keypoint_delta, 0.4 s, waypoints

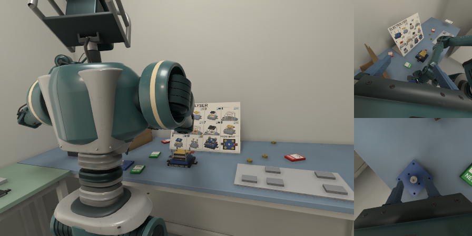R -322 349 887, -22 94 26, 77 0 64, 52. L -344 -9 914, 80 56 21, 17 12 -98, 110. Base. Camera 419, -2 20 98, 100 8 0

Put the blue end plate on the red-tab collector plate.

R497542503509500508492500493 L500500500
